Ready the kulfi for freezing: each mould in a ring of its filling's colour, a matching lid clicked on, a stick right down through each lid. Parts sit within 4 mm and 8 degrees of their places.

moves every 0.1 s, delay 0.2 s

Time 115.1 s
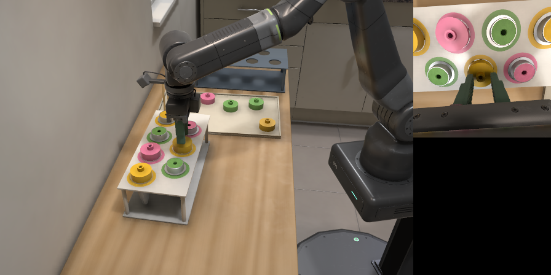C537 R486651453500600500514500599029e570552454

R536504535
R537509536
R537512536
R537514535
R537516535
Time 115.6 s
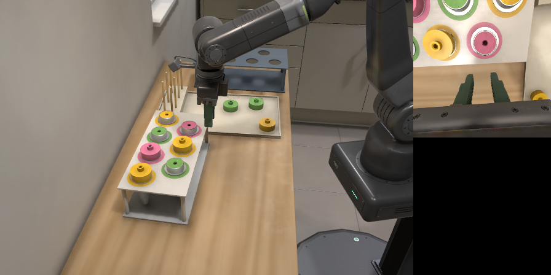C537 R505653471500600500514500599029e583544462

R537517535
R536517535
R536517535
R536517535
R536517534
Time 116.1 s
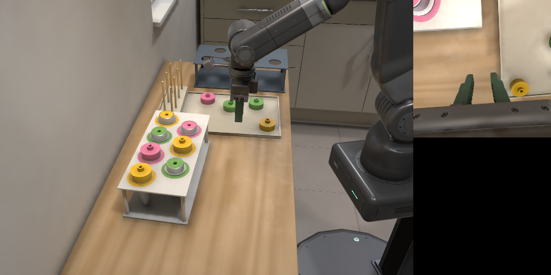C537 R526662489500600500514500599029e591541469

R535517533
R532516531
R525512523
R516507515
R507503507
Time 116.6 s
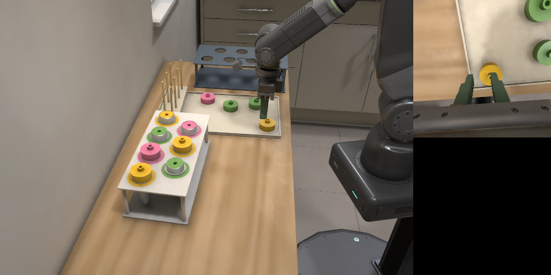C537 R545671505500600499514501599029e594540475

hold
hold
R501499499
R501500499
R501505499
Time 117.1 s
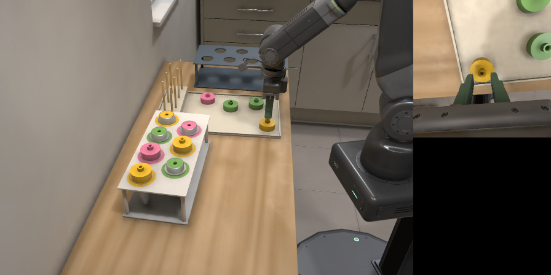C537 R546672507500600500514500599029e594540476

R500510499
R500513500
R500513500
R500510500
R501506499
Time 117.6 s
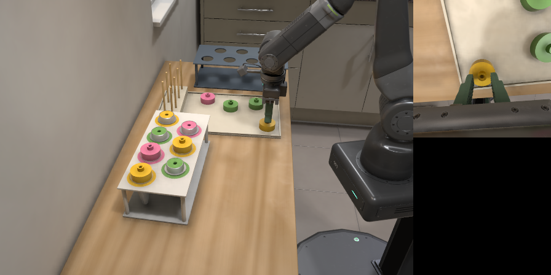C537 R546677507500600500514500599029e589542478

hold
hold
R501500500500500500472
hold
hold
R500499499
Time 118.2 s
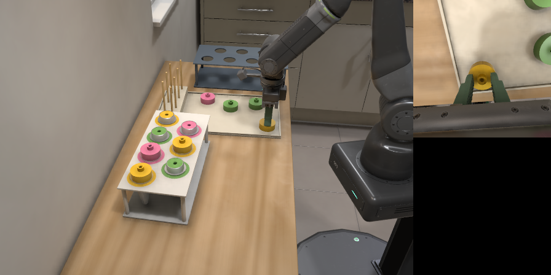C537 R546679507500600500514500599018e587543478

hold
hold
hold
R499491499
R495482498
R483475493
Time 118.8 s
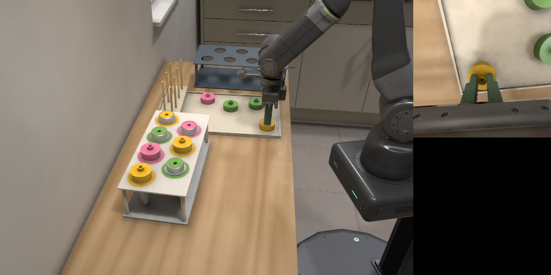C537 R546678507500600500514500599014e589542478

R468470489
R459469486
R456471485
R456472484
R456472484
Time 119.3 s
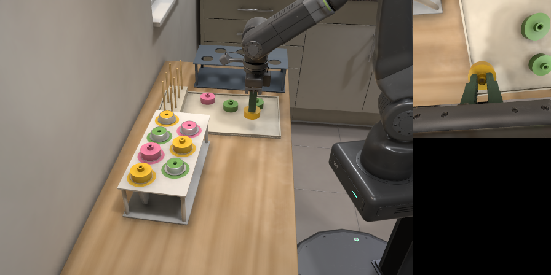C537 R528662502500600500514500599014e590541473

R455473484
R455475484500500501500
R453478484
R452482483
R451488482
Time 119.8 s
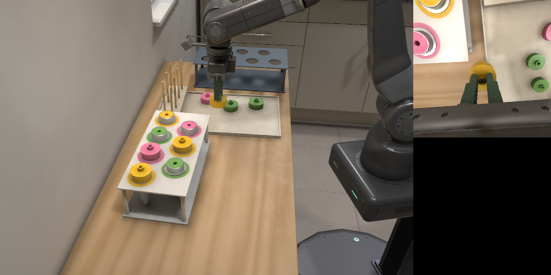C537 R499647494500600500514500599014e580545471

R450492483
R450496483
R454498484
R465499487
R478499492
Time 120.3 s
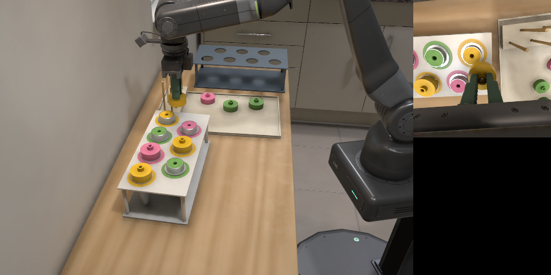C537 R472644486500600500514500599014e561557468

R491499497
R498499499
hold
hold
R506504500
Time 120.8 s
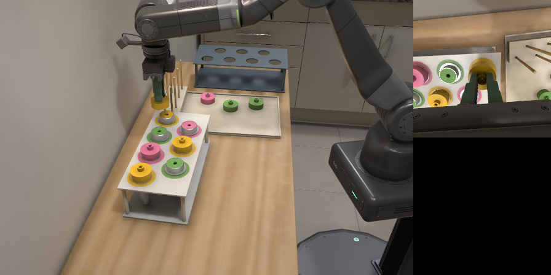C537 R468644485500600500514500599014e556561467

R511508499
R511511499
R508514499
R504516500
R501515500
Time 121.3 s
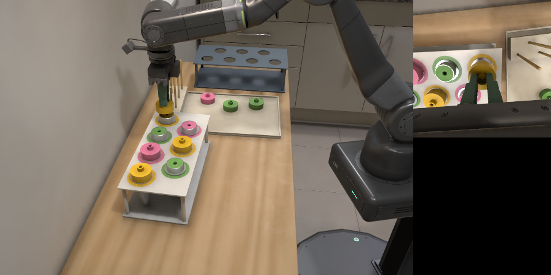C537 R471649484500600500514500599014e557560467

R501511500
R501507500500500500514
hold
hold
hold
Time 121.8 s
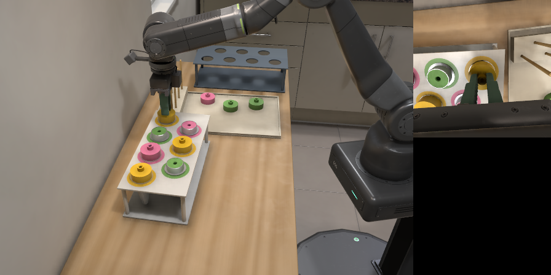C537 R471655484500600500514500599014e556561467

hold
hold
R501500499
R501502499
R501504500
R501505500
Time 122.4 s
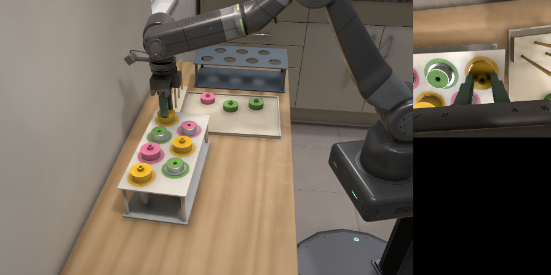C537 R471655484500600500514500599028e556561467

R501507500
R501509500
R501511500
R501513500
R501515500
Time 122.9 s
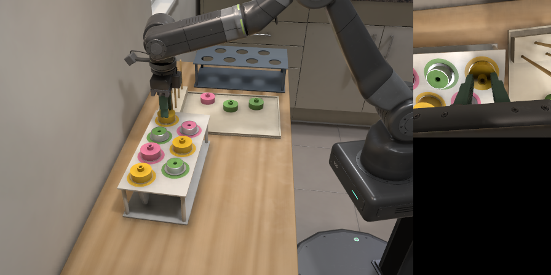C537 R471656484499600500514500599028e555561467

hold
hold
R501506500
R501498501
R503485506
R507473513
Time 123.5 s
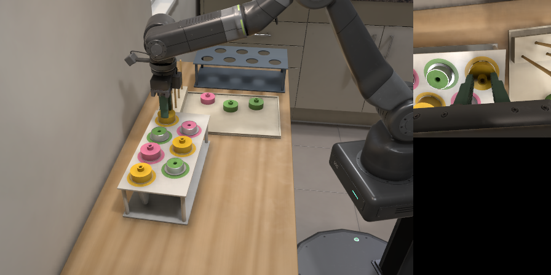C537 R471656484500600500514500599028e555561467

R513474527
R518484540
R519494547
R520501548
R520508547
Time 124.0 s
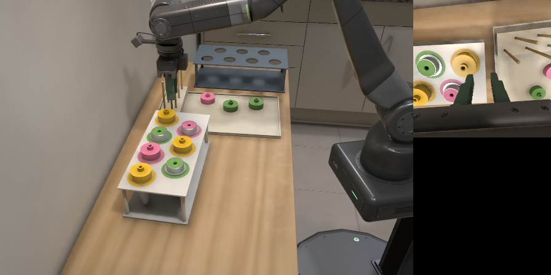C537 R479646501500600500514500599028e562556474

R520515545
R519522543
R518527542
R517528541
R517528540
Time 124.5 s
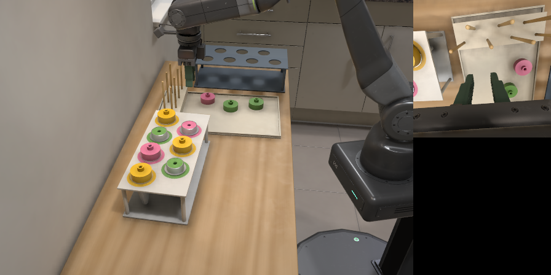C537 R489654523500600500514500599028e564557486

R517528538
R516526535
R512520527
R508512517
R504505507
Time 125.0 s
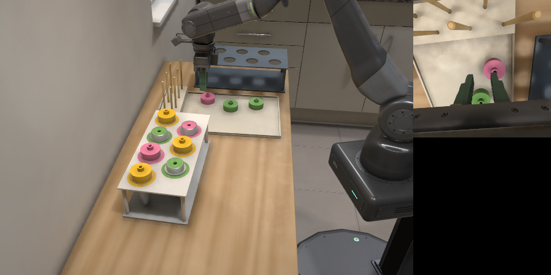C537 R499671545500600500514500599028e561562497

hold
hold
R502504499
R502510499
R501513499
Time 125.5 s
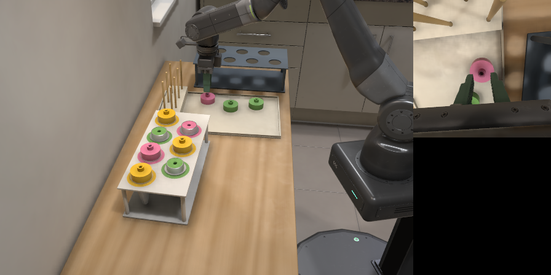C537 R500673547500600500514500599028e561563499

R501512499
R501509499
R501505499
R501502499
hold
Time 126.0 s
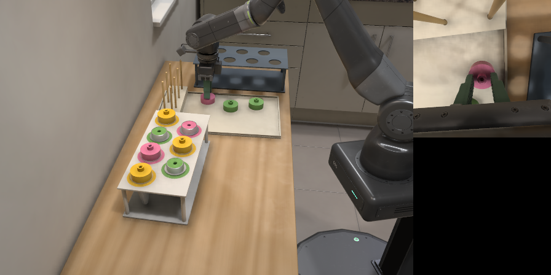C537 R500679547500600500514500599028e559565500

R501499500500500500472
hold
hold
R501499499
hold
hold
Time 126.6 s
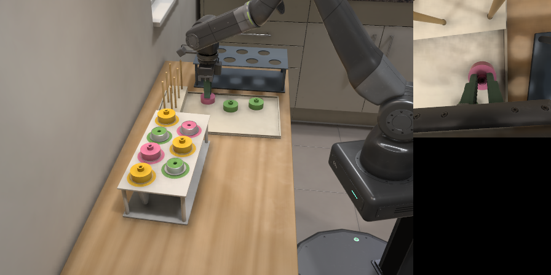C537 R500679547500600500514500599015e558566500

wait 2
R501491498
R500483494
R498476481
R496473467
R494473458
R493475455
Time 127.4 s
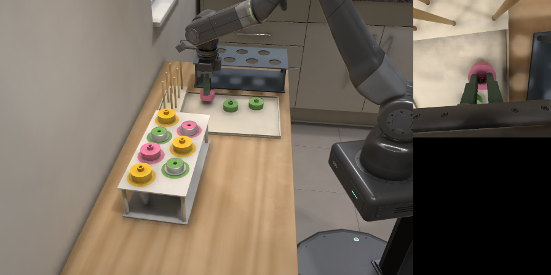C537 R499672541500600500514500599015e562560494

R493476454
R494476453
R494476453
R493476454
R493477453
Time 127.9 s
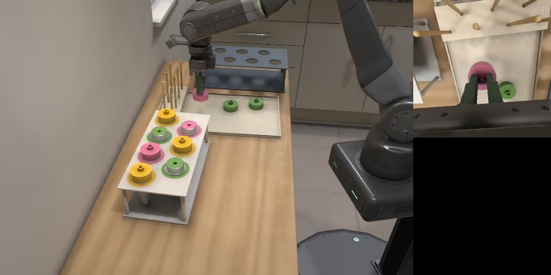C537 R494658517500600500514500599015e567553480

R493479452
R493481451
R493485451
R493490451
R494493454
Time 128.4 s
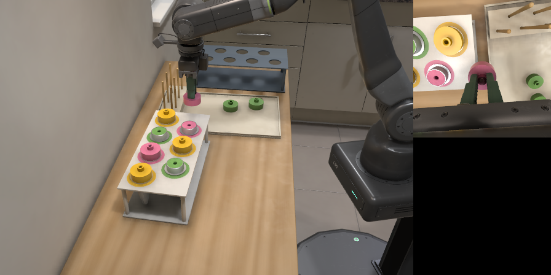C537 R487646488500600501514499599015e570551468

R495496465
R497498478
R499499490
hold
hold
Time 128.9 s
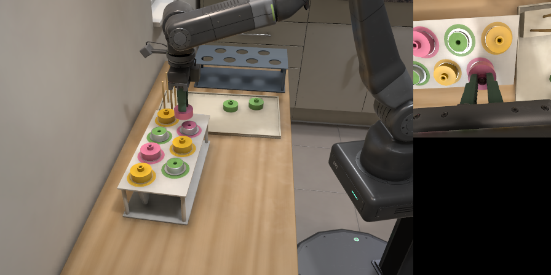C537 R484644472500600500514500599015e569551462

hold
hold
hold
R502500501
hold
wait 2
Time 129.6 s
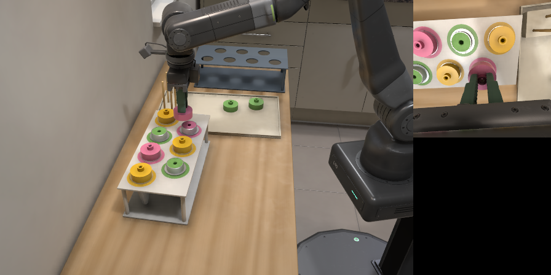C537 R484645472500600500514500599015e570551462

R506503500
R510507499
R510511499
R507514500
R503515500
R501514500
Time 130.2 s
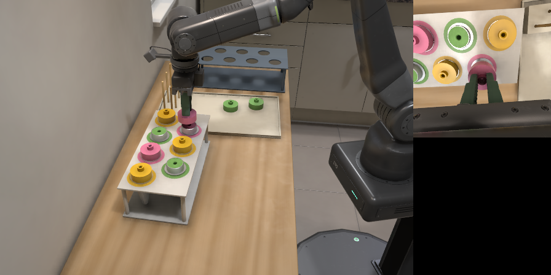C537 R487650471500600500514500599015e570550462

R501511500
R502508500500500500513
R501504500
hold
hold
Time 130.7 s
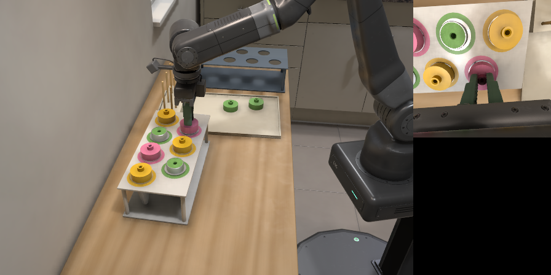C537 R488655471500600500514500599015e568552462

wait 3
R501501500
R501503500
R501504500
R501506500
R501508500
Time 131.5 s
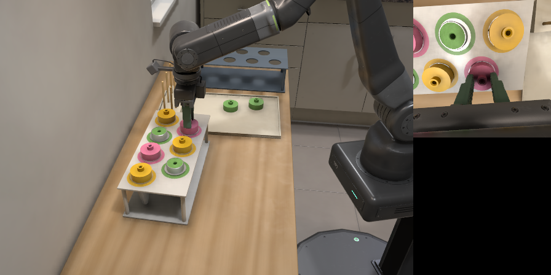C537 R487656472500600500514500599028e568552462

R501510500
R501512500
R501514500
R501513500
hold
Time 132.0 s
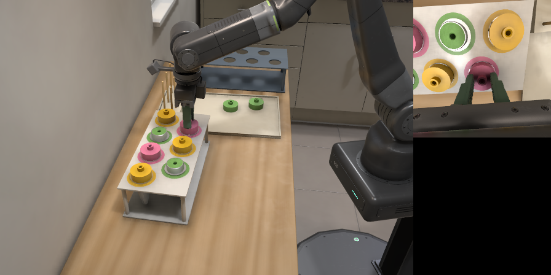C537 R488656471499600500514500599028e568552462

hold
R501505500
R502497501
R503485505
R506476512
R513484525
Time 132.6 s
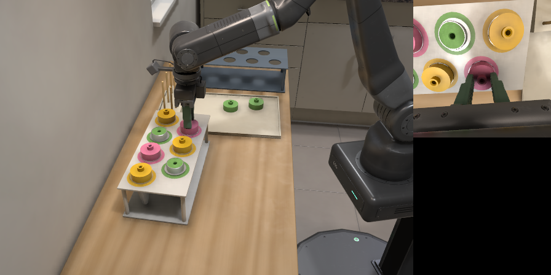C537 R488653472500600500514500599028e569551462

R518497538
R521507545
R521512546
R521516545
R521518544
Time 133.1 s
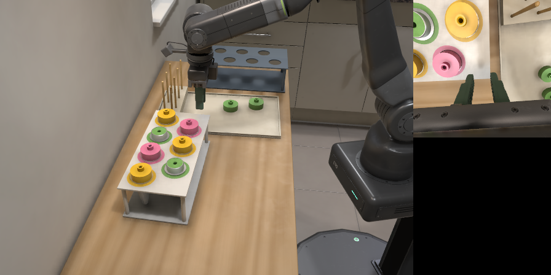C537 R498652492500600500514500599028e575548470

R521519544
R520519544
R520520544
R520520544
R520519543
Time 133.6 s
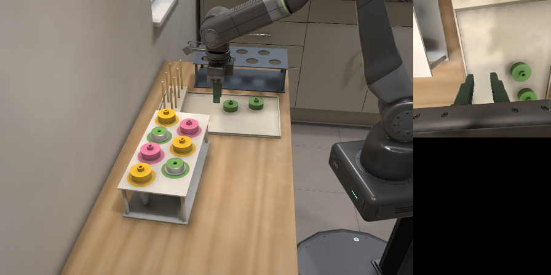C537 R510663516500600500514500599028e575549481

R519517539
R514513529
R509508518
R505503508
hold
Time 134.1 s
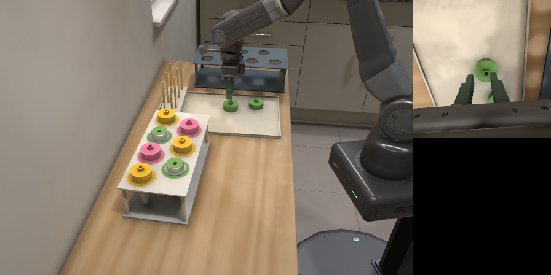C537 R519672535500600500514500599028e573552491

hold
hold
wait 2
R501499498
hold
hold
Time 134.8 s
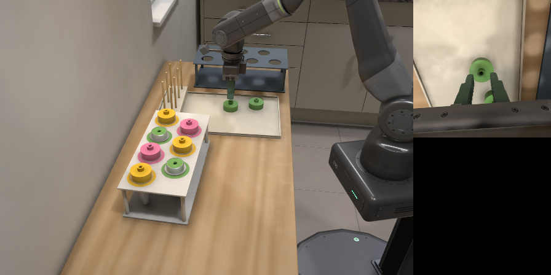C537 R519672535500600500514500599028e573552491

hold
R501505499
R501510499500500501500
R501513499
R501513499
R501510499
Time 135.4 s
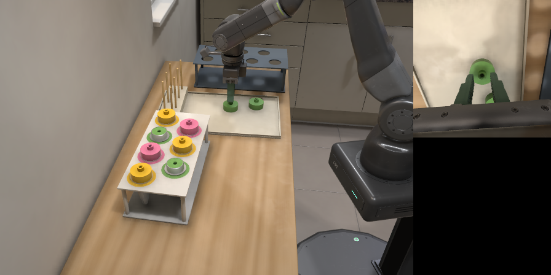C537 R519676535499600500514500599028e572553492

R501505499
hold
R501500499
R501500499500500500472
hold
